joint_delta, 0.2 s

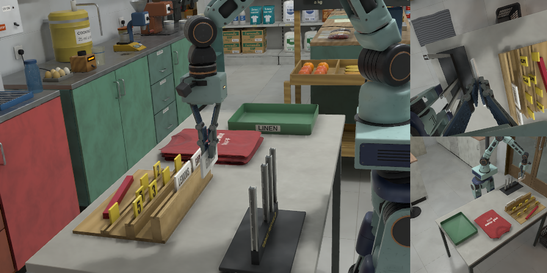R joints -38 24 -7 103 4 53 120, 435 258 1072, 0 1 -100, 100 -1 0, 5. Torso joints 447. Base. Camera 90 1330 1498, 29 -90 -33, -96 -29 -7

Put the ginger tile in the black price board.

R460445505548492510547495
